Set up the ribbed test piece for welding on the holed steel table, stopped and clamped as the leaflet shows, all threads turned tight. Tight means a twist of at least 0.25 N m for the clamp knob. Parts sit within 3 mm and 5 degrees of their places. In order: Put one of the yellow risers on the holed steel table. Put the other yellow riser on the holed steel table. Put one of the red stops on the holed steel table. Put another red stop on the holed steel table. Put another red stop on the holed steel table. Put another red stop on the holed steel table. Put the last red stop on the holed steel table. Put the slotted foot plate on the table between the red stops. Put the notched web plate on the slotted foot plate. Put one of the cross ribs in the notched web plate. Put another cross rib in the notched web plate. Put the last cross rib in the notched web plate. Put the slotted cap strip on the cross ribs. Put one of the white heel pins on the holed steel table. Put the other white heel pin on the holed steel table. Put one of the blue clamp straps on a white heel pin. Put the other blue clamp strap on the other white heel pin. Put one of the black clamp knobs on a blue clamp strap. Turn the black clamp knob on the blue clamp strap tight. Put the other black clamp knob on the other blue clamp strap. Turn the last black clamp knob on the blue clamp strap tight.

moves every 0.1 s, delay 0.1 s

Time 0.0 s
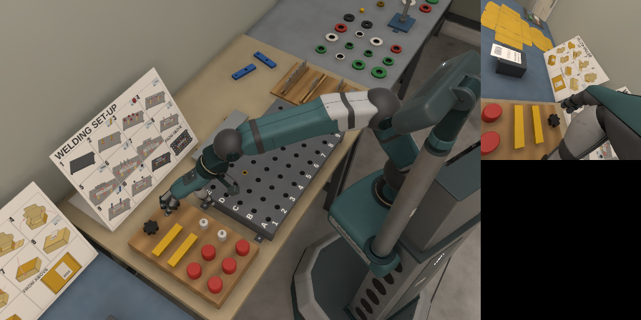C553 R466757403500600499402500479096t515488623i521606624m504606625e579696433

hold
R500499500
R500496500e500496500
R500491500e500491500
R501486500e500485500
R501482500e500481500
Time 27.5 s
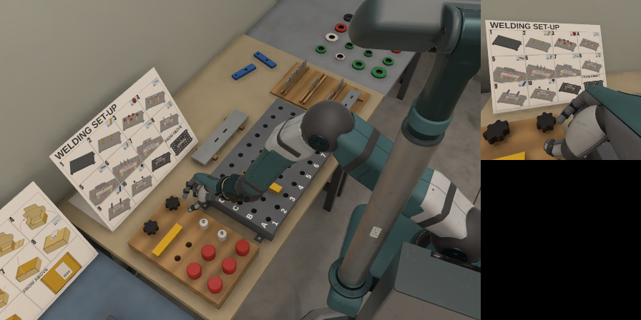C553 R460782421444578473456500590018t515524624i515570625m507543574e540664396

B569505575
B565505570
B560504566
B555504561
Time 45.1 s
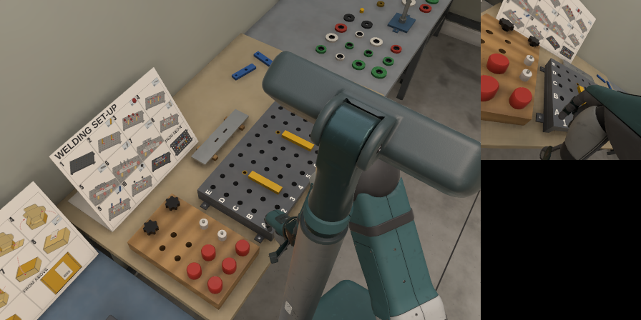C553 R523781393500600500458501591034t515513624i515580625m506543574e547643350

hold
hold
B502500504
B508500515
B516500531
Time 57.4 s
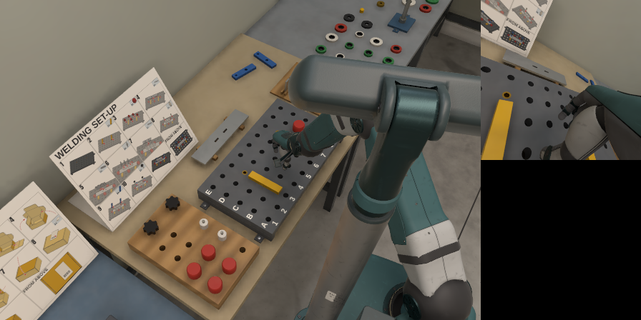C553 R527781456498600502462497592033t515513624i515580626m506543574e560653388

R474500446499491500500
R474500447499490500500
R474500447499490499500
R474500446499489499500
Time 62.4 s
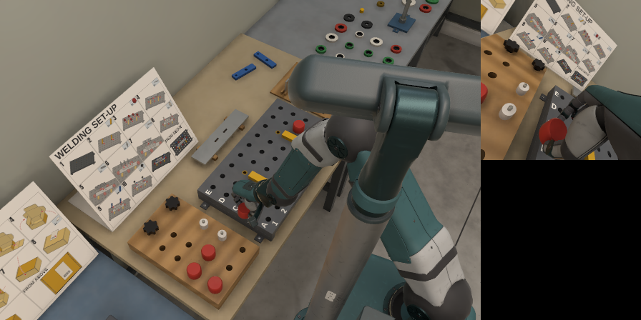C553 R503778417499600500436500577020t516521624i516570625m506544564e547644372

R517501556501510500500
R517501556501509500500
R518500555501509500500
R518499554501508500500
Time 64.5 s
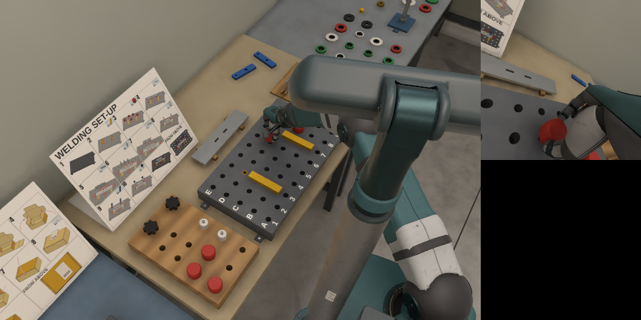C553 R524784488500600502465498594021t516521624i516570625m506544563e560673399

R500505500
R500505500
R500505500
R500505500
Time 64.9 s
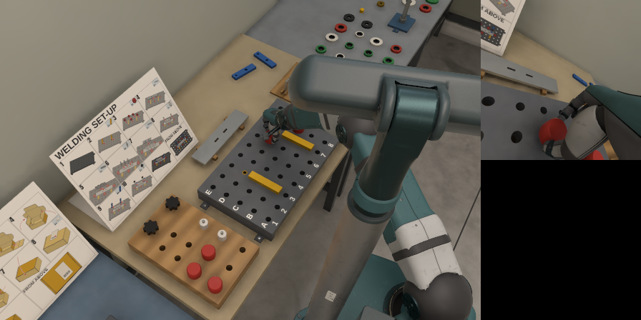C553 R524786488500600502465498594021t516521624i516570625m506544563e560675400

R500506499
R500506499
R500506500
R501505500
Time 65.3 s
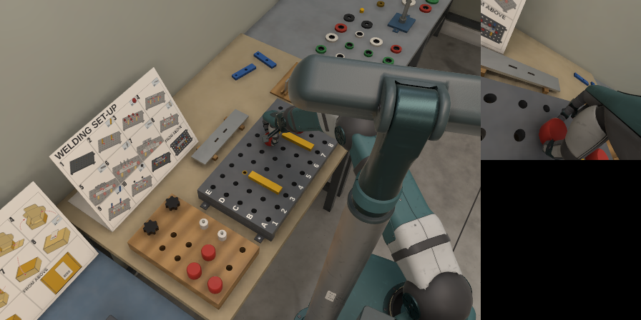C553 R523789488500600502465498594021t516521624i516569625m506544563e560677400

hold
hold
hold
R500502500t501514497i501486497
Rt500499500i500499500
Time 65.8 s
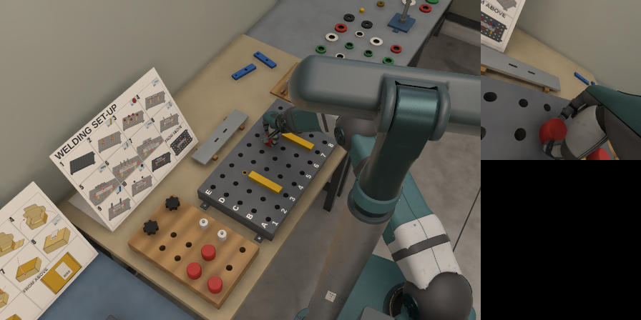C553 R524789488500600502465498594021t516521624i515570625m506544563e560678401

Rt500498500i500502500
Rt500496500i501504500
Rt500493500i500508500m500499503
Rt500493500i500508500m500500506
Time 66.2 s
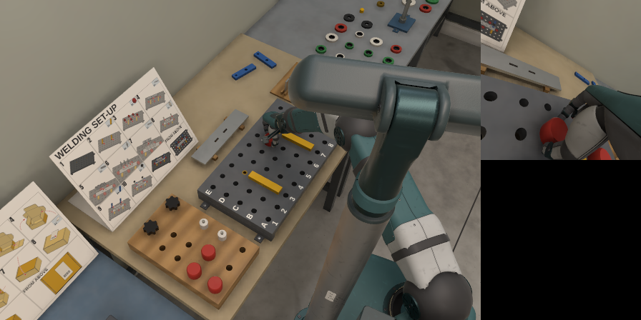C553 R524790488500600502465498594027t516517624i516575626m506544563e560678401

Rt500496500i500505500m500499507
Rt500499500m500500506
R499492497i500501500m500500505
R498478493m500500504
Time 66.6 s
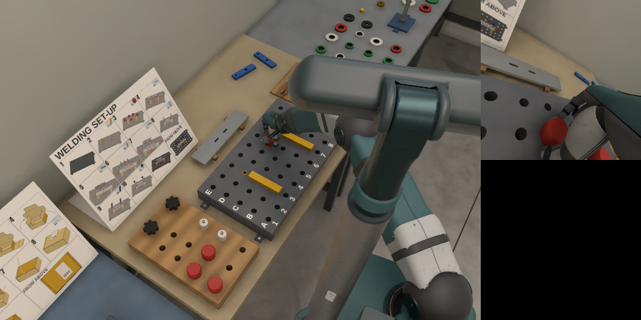C553 R523789488500600502465498594033t516513624i516580626m506543571e560677400

R494474481500498500500
R489484463499496500500
R484495451499494499500
R482499447499493500500
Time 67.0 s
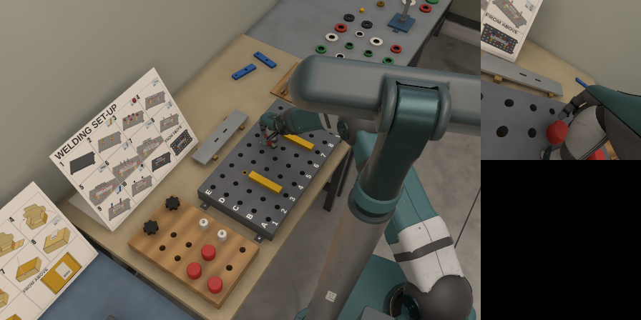C553 R520782478499600502462498592034t516513624i516580626m506543574e559668396

R482499447499493500500
R482499446499493500500
R482499447499493500500
R482499446499492500500
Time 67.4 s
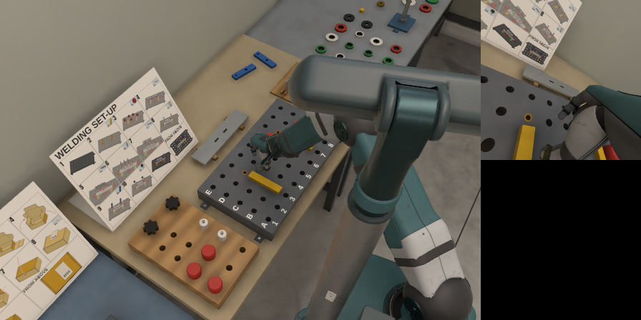C553 R512781453499600502451498587034t516513624i516580626m506543574e553656387

R481499446499492500500
R481499446499491500500
R481499447499491500500
R481500447499490500500
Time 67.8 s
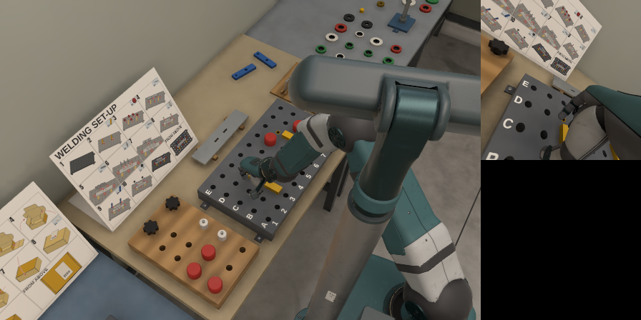C553 R506781434499600501442499582034t516513624i516580626m506543574e550651380

R481500446499490500500
R481499446499489500500
R481499446499489500500
R481499446499489500500
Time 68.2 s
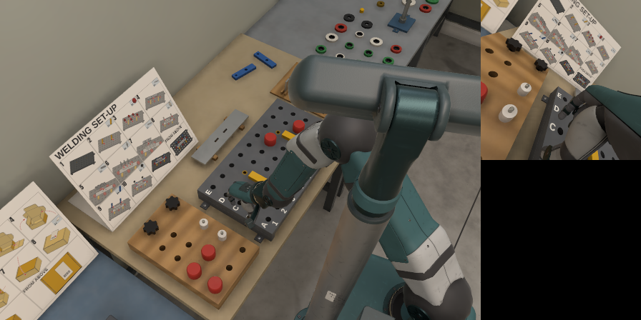C553 R498781410500600501430499571034t516513624i516580626m506543574e543646370

R481499445499488500500
R481499445499488500500
R481499445499487500500
R481499445499487500500
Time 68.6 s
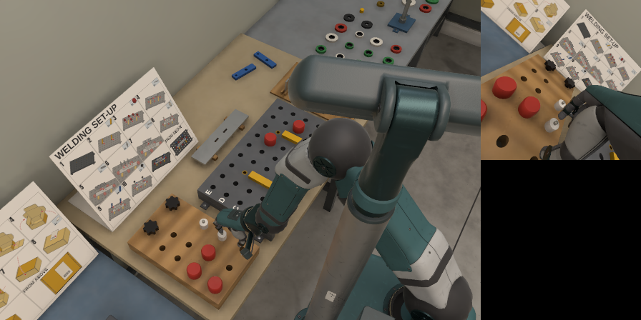C553 R492780391500600500420500560034t516513624i515580626m506543574e539644362

R482499446499487500500
R483499449499487500500
R486503457499489500500
R489508470499493500500
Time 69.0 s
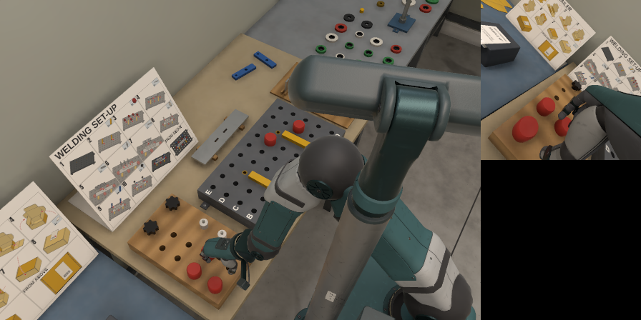C553 R484780369500600500410500543034t516513624i515580626m506543574e533643350

R494510483499496500500
R497507492
hold
hold
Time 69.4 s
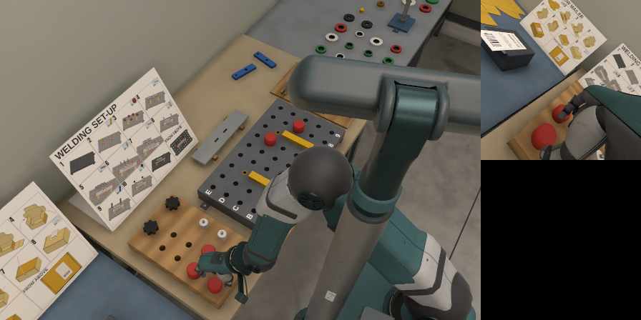C553 R483783365501600499408501540034t516513624i515580626m506543574e530645349

hold
hold
R500509500
R500518500
R500520500
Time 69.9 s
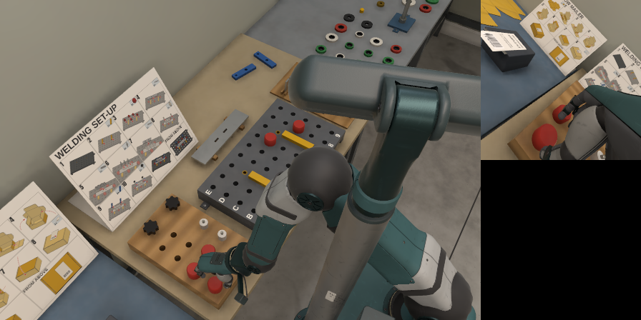C553 R483784365500600499408501540034t516513624i515580626m506543574e529646349

R500516500
R501509500
hold
hold
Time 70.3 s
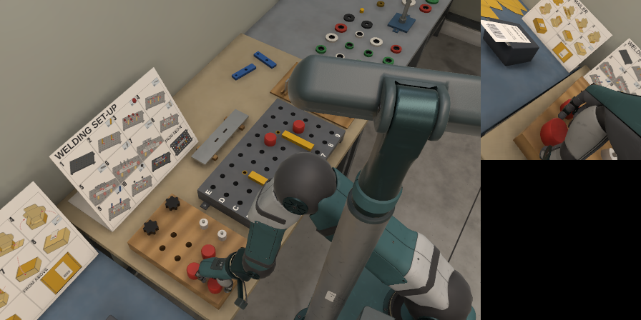C553 R483791365501600499408501540034t516513624i515580626m506543574e525652351

Rt500505500i500495500
hold
Ri500495500
Rt500504500i500495500
Rt500504500i500494500
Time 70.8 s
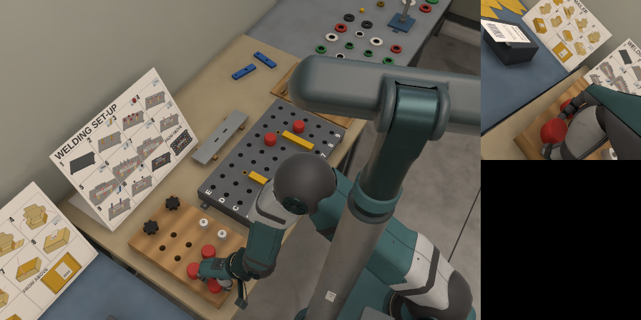C553 R483791365501600499408501540027t516518624i516575626m506543574e525652351

Ri500494500
Rt499504500i499500500
Ri500494499
Rt501513497i502485496m500500498
Rt502522494i503475492m500500497
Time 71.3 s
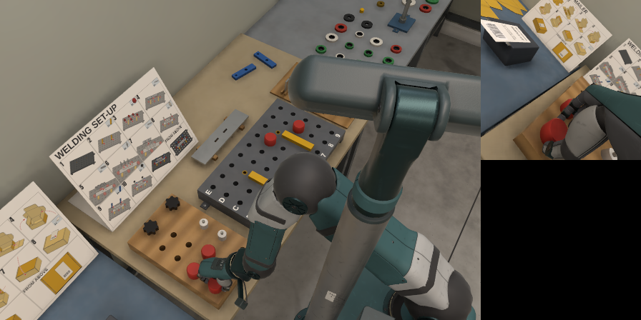C553 R483791365501600499408501540022t515521625i515572626m506543574e525652351

R500497500t502525493i503473491m500500497
R500483500t502526493m500500497
R502468503500501500500i505474492m500500497
R509466516500505500500m500500497
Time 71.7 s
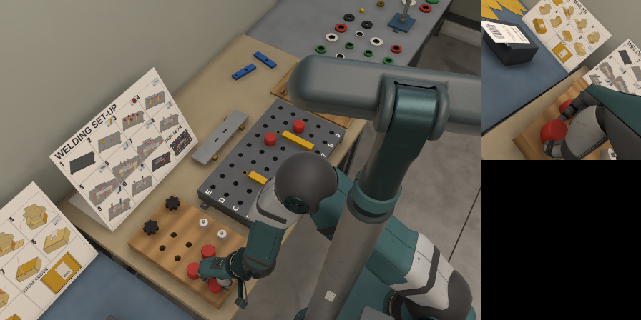C553 R483787365501600499408501540020t515522624i514570625m507543570e529646349

R517474531500509500500m500500497
R523486543500512500500
R526495548500513500500m500500497
R527499550501514500500
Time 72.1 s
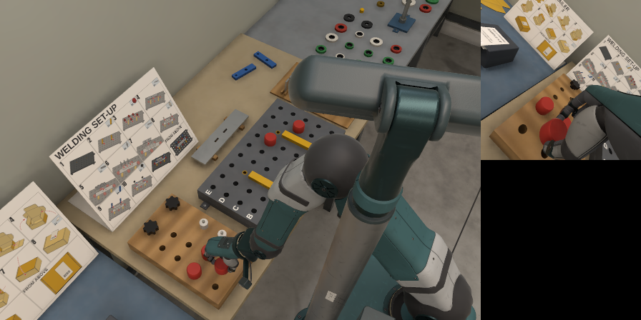C553 R490778378500600499414501552020t515521624i517569625m507543567e538640355

R528500551501514500500
R528500552501514500500t504527492m500501498
R529500552501514500500
R529500552501514500500
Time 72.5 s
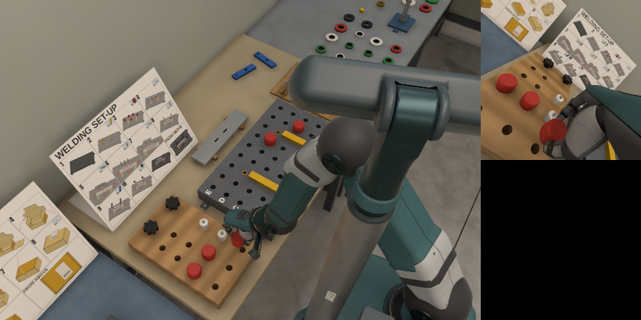C553 R499778395500600499425500566020t515521624i517569625m507544565e543641363

R529500552501513500500
R529501551501513500500
R529501551501512500500
R529500551501512500500
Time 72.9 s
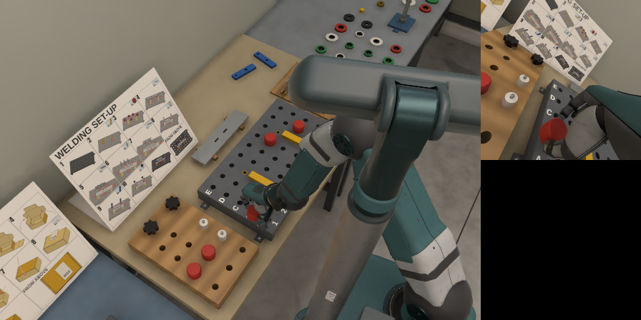C553 R511778417499600500440500580020t515522624i517570626m507544563e551643374

R529500551501511500500
R530500551501511500500
R529500551501510500500t504526492m500501499
R529500551500510500500
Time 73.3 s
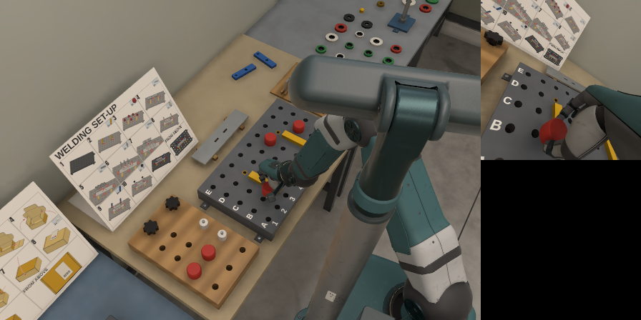C553 R521779435499600500452499588020t515522624i517570626m507544563e557646380

R529500550500509500500
R528500547501508500500
R525501542501507500500
R518508530501505500500
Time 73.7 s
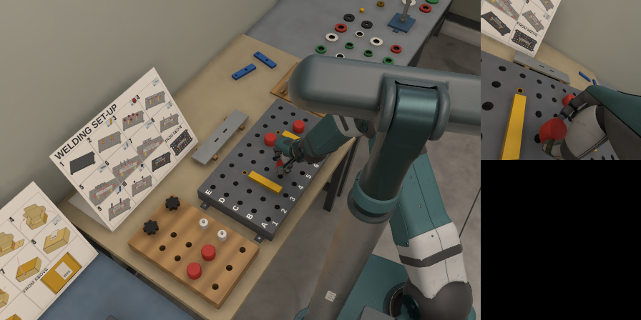C553 R533779457499600501465499594021t517522624i517570626m507545563e564652389

R511514517
R505512507501501500500
R503505502
hold
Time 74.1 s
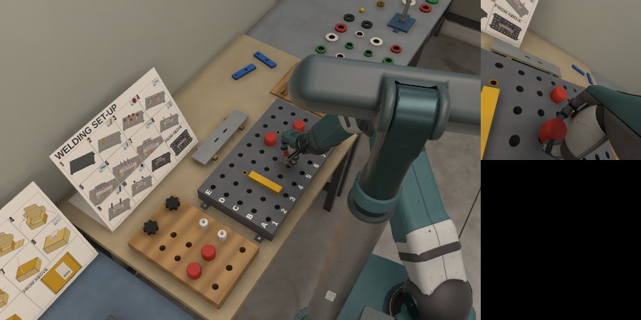C553 R537783464500600501469499595021t517522624i517570626m507545563e565657392

R501500499
hold
hold
hold
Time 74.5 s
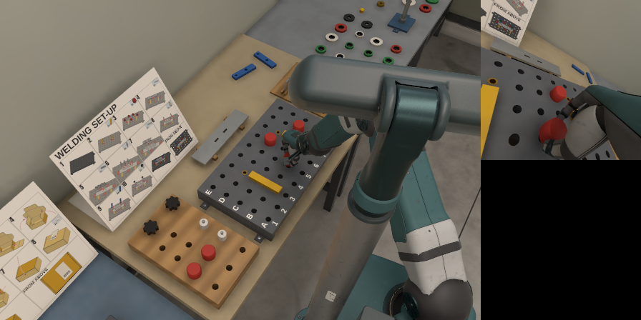C553 R537784464500600501469499595021t517522624i517570626m507545563e565657392

R499499499501497498500
R499499499501495497500t504526492
R499501499501496497500
R500504500
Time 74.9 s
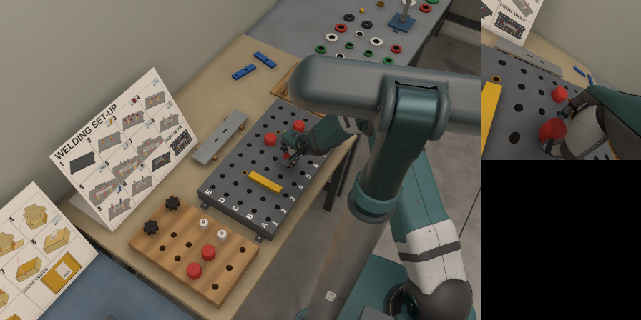C553 R537784464503600503464499593021t518522624i517570626m507545563e565657392

R500506500
R500505500
R500505500
R500505499
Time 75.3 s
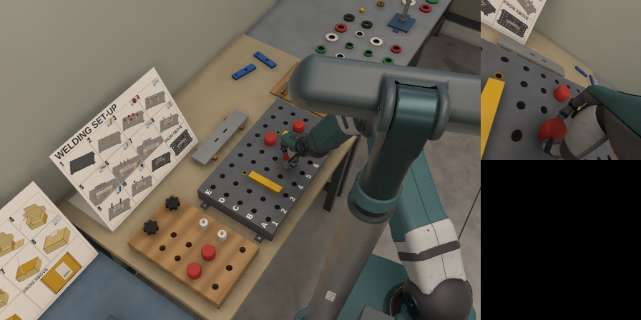C553 R537786464503600503464499593021t518522624i517570626m507545563e565658393

R500506499
R500506499
R500506500
R500505500
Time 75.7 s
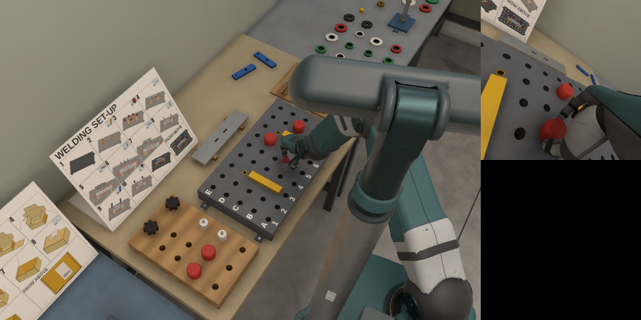C553 R537788464503600503464499593021t518522624i517570626m507545563e564660394

hold
R500501499
hold
hold
Rt501513498i500486497
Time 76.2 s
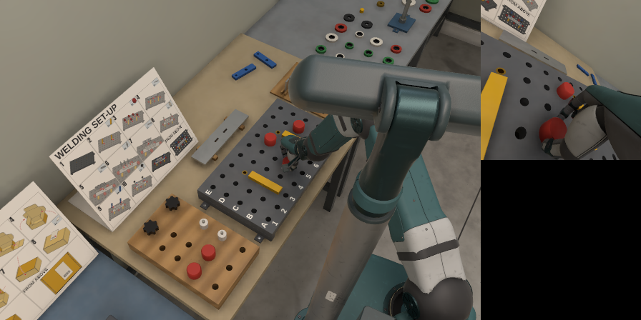C553 R537789464503600503464498593021t518522624i517570626m507545563e564661395

Rt500499500i500499500
Rt500498500i500502500
Rt500496500i501504500
Rt500492500i501507500m500499503
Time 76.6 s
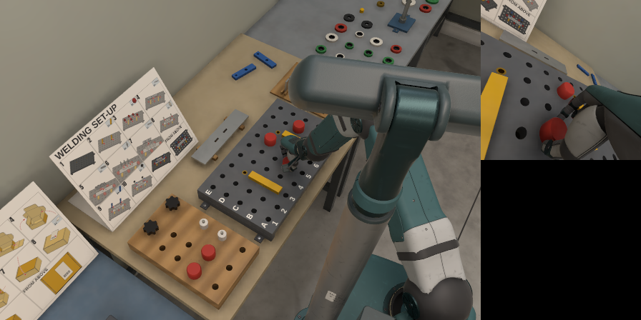C553 R537790464503600503464499593024t518520624i517573626m507545563e564661395

Rt498493500i499508499m500499506
R500500500t498496500i499505499
Ri498501500m500500506
R498492498500500500500t499499500i499500500m500500506
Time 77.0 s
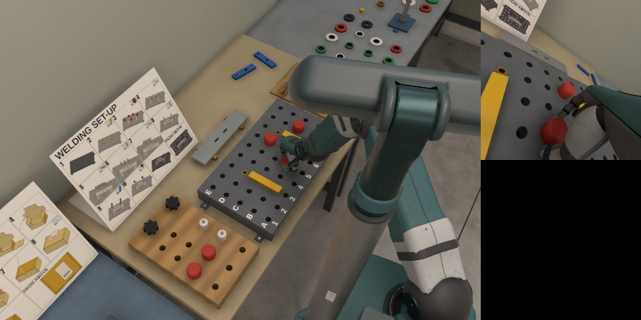C553 R537790464503600503464499593033t516514624i516580625m507544568e564661395

R495478494500499500500m500499505
R487474484500497500500t499500500
R477484470500494500500
R468495459499492500500m500500501
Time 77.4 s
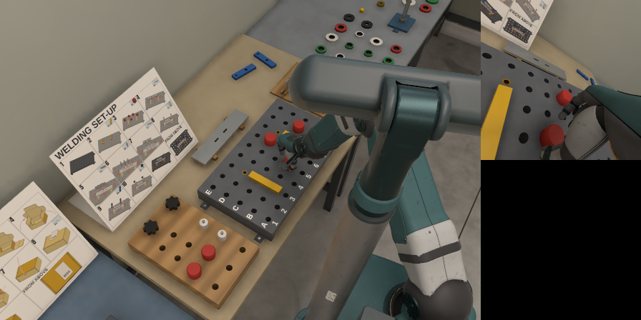C553 R534782459502600503461498592033t515513624i515580625m507543574e564655391

R465499456499491500500
R464499456499491501500
R464499455499490501500
R464499455499490501500
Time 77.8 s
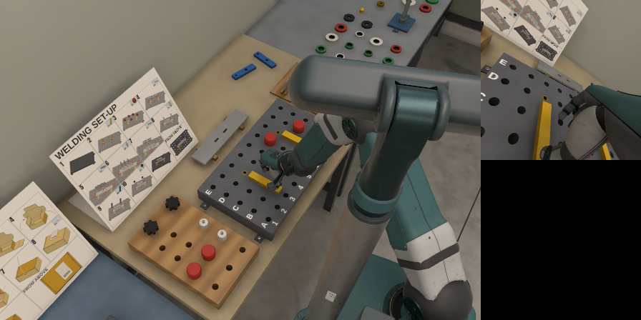C553 R518781439501600502448499585033t515513624i515580625m506543574e555650382

R464499455499489500500
R464499455499489500500
R463499455499489501500
R463499454499489501500
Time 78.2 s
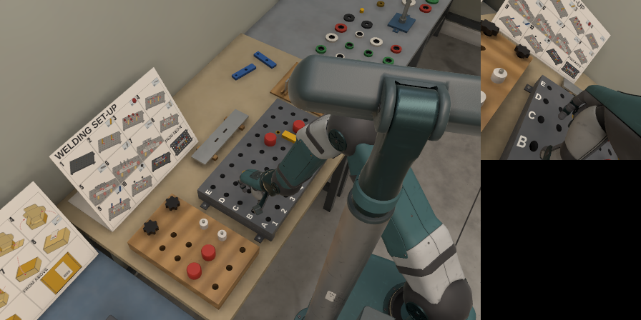C553 R506781424501600502437499577033t515513624i515580625m507543574e549648377

R464499454499488500500
R463499454499488500500
R463499454499489501500
R465499455499489501500
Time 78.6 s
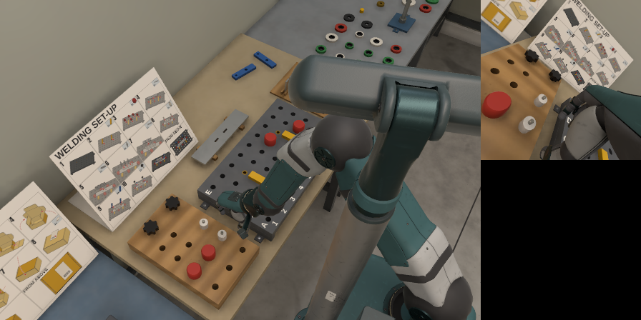C553 R489781404500600501423500564033t515513624i515580625m506543574e539646366

R466499457499489500500
R472502465499491500500
R481508475499494500500
R489510485
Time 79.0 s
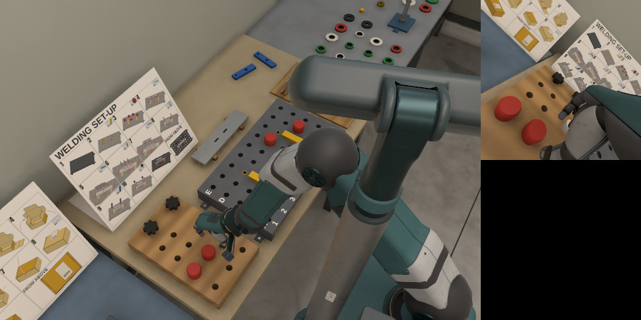C553 R479781391500600500416500555033t515513624i515580625m506543574e534647360

R495507493500499501500
R498503497
hold
hold
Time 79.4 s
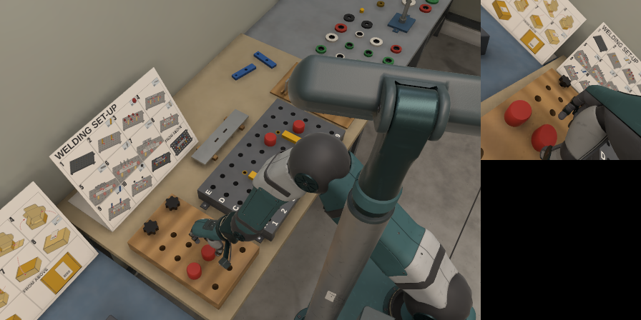C553 R477784388500600500415500553033t515513624i515580625m506543574e531649359

hold
R501508500
R502516500
R502519500
R500515500500500500500
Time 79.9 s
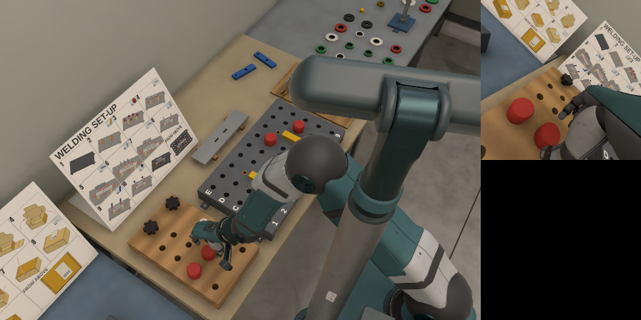C553 R477788388500600500415500553033t515513624i515580625m506543574e529653361

R500508499
hold
R501500500
Rt500505500i500495500
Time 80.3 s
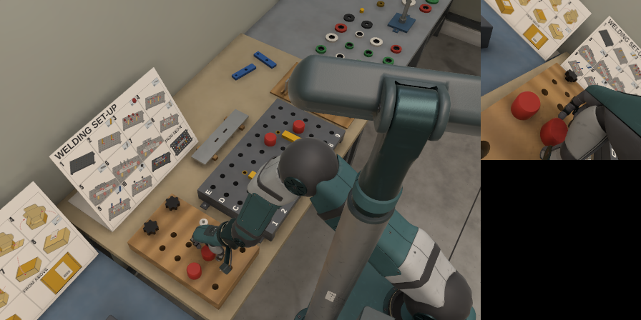C553 R477791388500600500415500553033t515513624i515580625m506543574e528655361

hold
Rt500505500i500495500
Rt500504500i500495500
Rt500504500i500495500
